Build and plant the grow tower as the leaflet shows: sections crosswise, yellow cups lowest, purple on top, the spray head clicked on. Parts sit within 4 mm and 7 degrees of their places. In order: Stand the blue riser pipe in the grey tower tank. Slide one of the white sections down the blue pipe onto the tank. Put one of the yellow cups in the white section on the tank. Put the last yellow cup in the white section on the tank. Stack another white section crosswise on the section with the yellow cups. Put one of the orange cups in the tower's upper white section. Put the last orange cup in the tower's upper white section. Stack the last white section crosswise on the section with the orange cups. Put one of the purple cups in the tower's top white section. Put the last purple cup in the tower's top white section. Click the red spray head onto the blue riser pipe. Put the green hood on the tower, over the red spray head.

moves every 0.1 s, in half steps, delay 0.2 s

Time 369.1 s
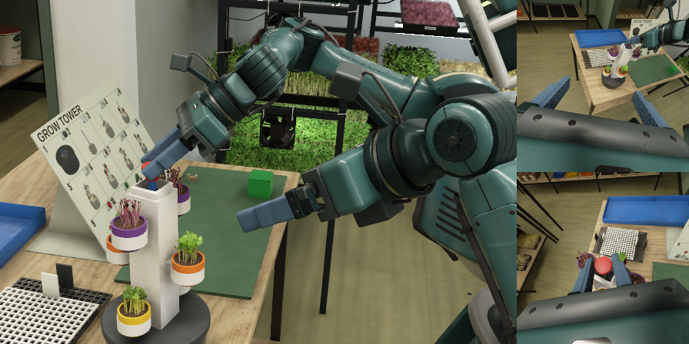C524 R462599469427567485481501598039e519570550 L508574400435556552563500578110e575603337

R502496501
R512486503
R526476507
R533474516
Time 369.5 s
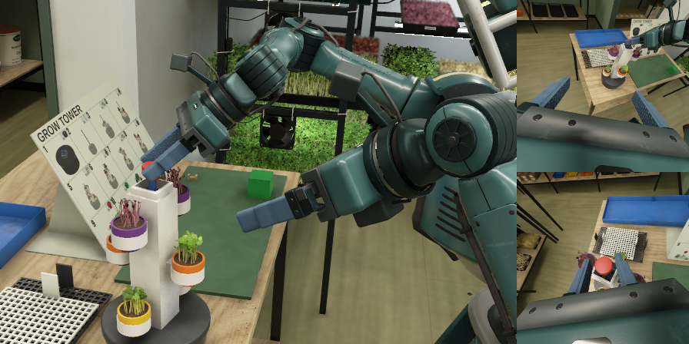C524 R463598469427567485481500598040e520570550 L508574400435556552563500578110e575603337

R531478529500502500500
R527490552499504502500
R524500574499506502528
R522508594499506502500e541512582
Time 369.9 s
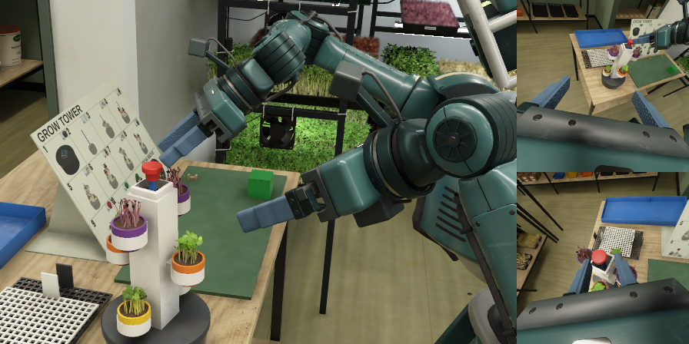C524 R469594475426566486482501598040e523568556 L508574400435556552563500578110e575603337

R518514603501506503500e549518587
R516518607501506503500e555526589
R515522608500506500500e560534585
R515522608500508500500e567536582
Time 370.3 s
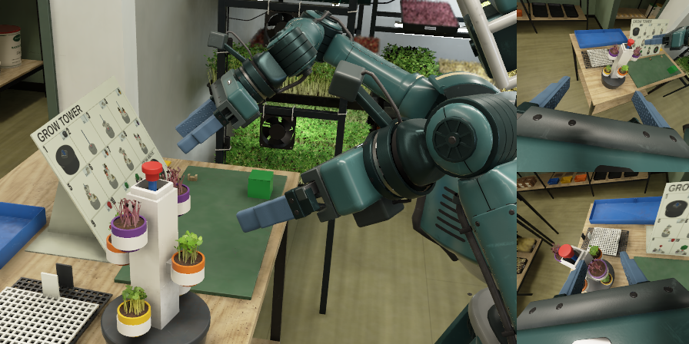C524 R473596496424564489486501599067e532572574 L508574400435556552563500578110e575603337

R516522607501508503500e575538577
R518522608501508503500e582538570
R521526607501508503500
R522528605501506503500
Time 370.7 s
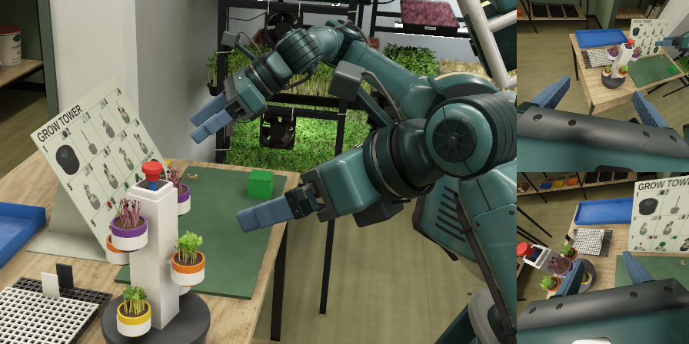C524 R476600518423563493491500600068e547580590 L508574400435556552563500578110e575603337

R523532604499506502500
R524534602499508502500
R527538600501508503500
R530542596501508503500
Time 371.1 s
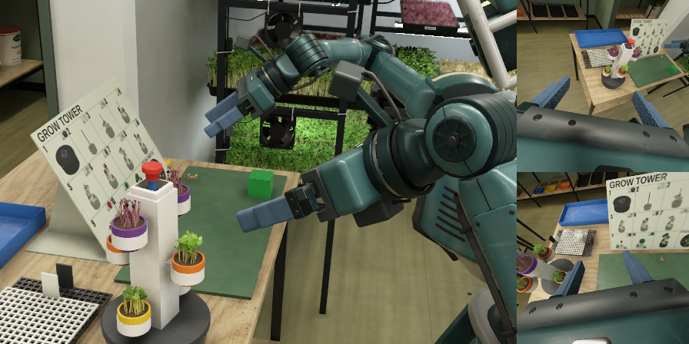C524 R481607540421561496496501600068e568589601 L508574400435556552563500578110e575603337

R532546596501508503500
R533550594501508503500
R536552590502506501500e605532495
R538554587500506500500
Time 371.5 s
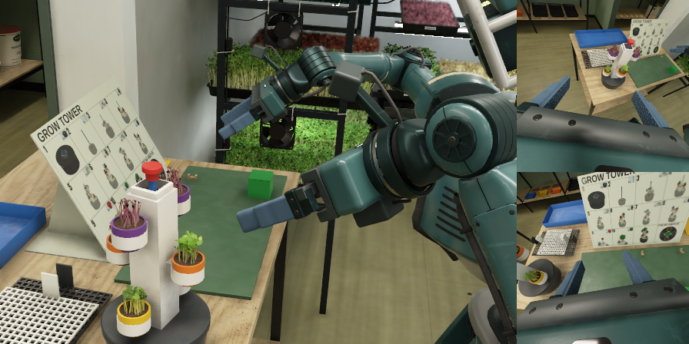C524 R487616560420560501501500600068e591596604 L508574400435556552563500578110e575603337

R539556585499508502500
R541560585501508503500
R543560583501506503500
R541560582501506503500
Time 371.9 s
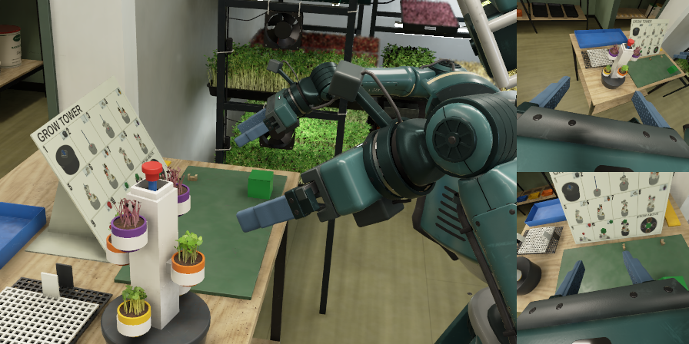C524 R495628578419558505506500600068e611601601 L508574400435556552563500578110e575603337

R541562582501508503500e561506474
R541562582501508503500e550502477
R543560583501508503500e539498479
R542560580499506502500e531492484
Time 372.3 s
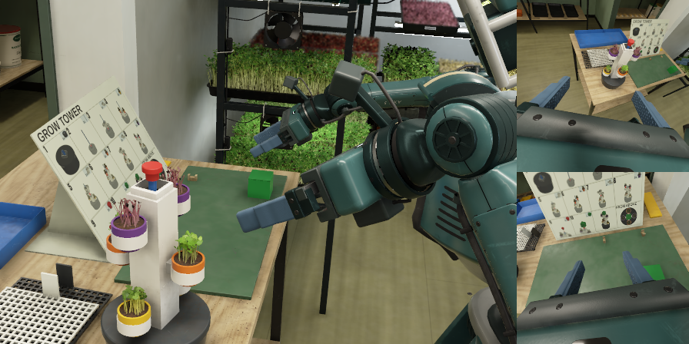C524 R504641595418557509511500599068e623602596 L508574400435556552563500578110e575603337

R539556574499506502500e520482491
R533548565502506501500e507480497
R526538554502506501500e499478502
R520530540e495480504
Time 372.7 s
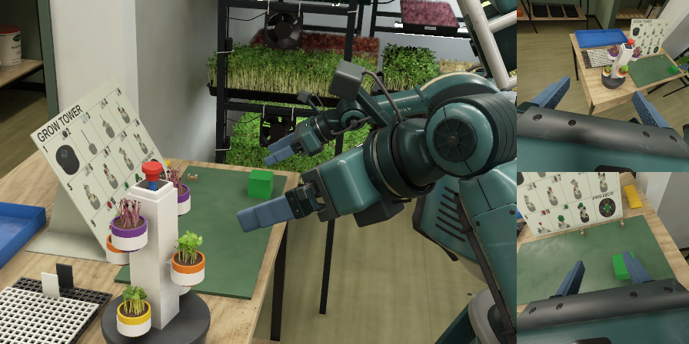C524 R512652611418555513516500599068e628599594 L508574400435556552563500578110e575603337

R516522531
R508512517500502500500
hold
hold
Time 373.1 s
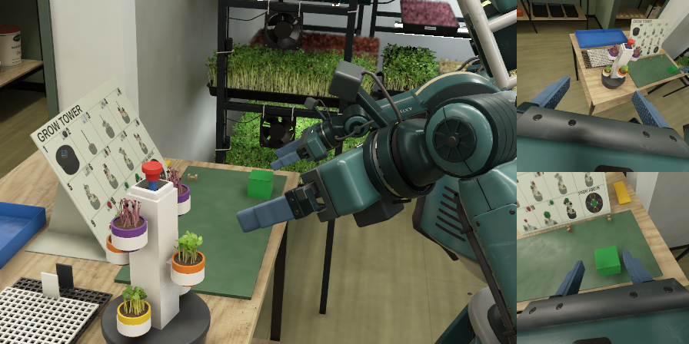C524 R515657618418555515517500598068e626594595 L508574400435556552563500578110e575603337

hold
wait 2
R493510500
R485524502
R475538506
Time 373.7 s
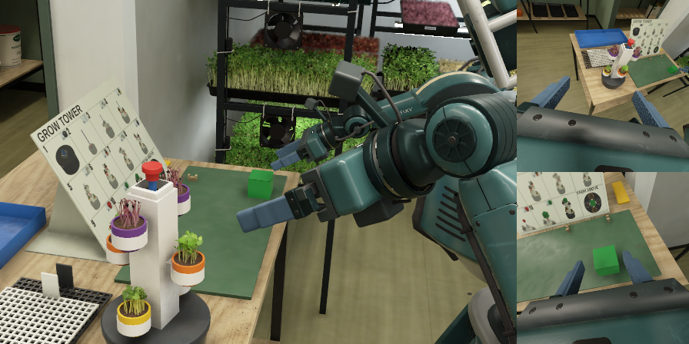C524 R515657618418555515518500598068e626596595 L508574400435556552563500578110e575603337

R471544505
R468546506
R471544505
R475538506
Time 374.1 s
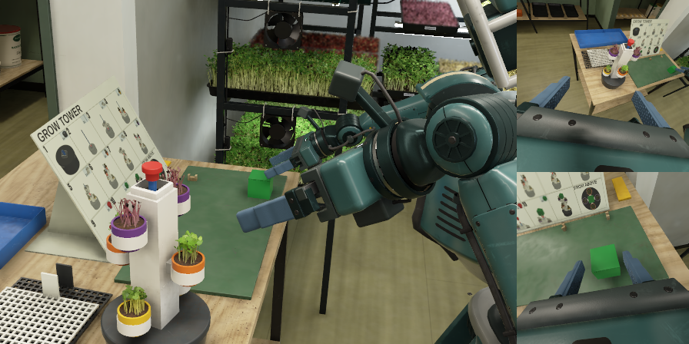C524 R509665619418555515518500598068e621605597 L508574400435556552563500578110e575603337

R481532504
R485524502
R490516501
R494508501
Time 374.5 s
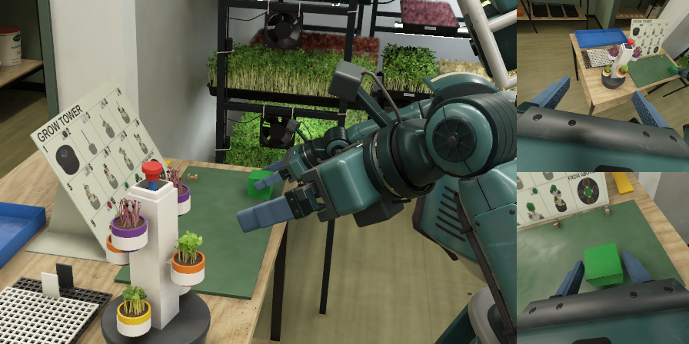C524 R504673620418555515518500598068e616610598 L508574400435556552563500578110e575603337

hold
hold
R500500500500498500477
hold
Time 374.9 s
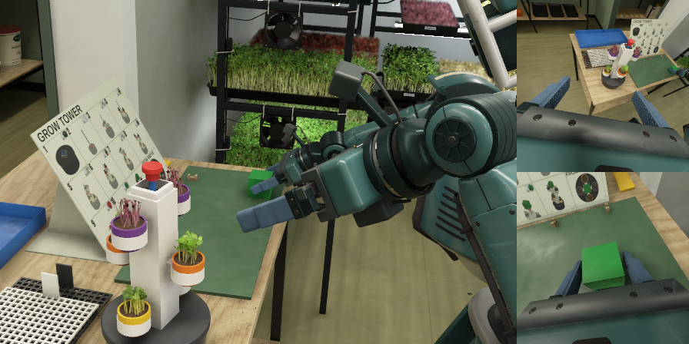C524 R503674620418555515518500598068e615611598 L508574400435556552563500578110e575603337

R500500500500500500500
hold
hold
hold
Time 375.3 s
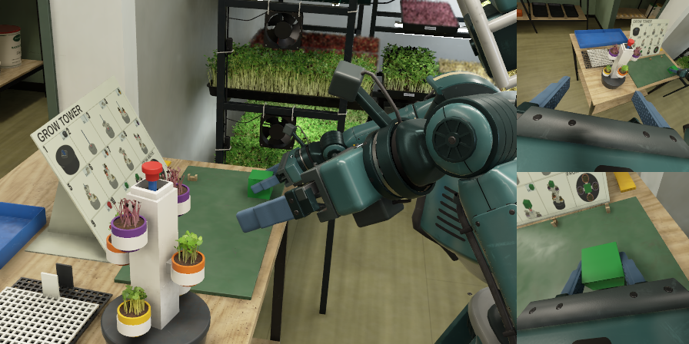C524 R503674620418555515518500598054e615610598 L508574400435556552563500578110e575603337

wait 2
R500478500
R501456498
R500442493500498500500
R495438485500496500500
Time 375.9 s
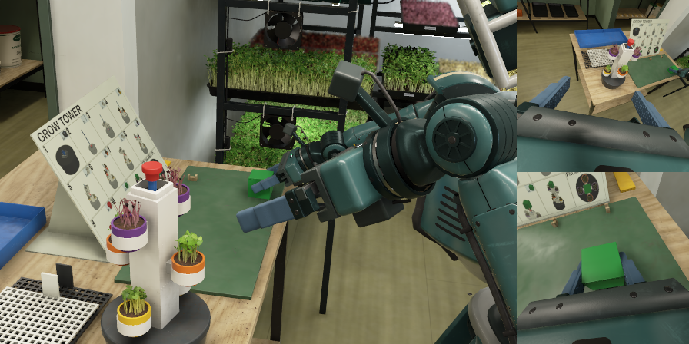C524 R503671620418555515518500598053e616608598 L508574400435556552563500578110e575603337

R487432464500490500500
R480428438500484500500
R476430417500480500500
R473436408500478500500
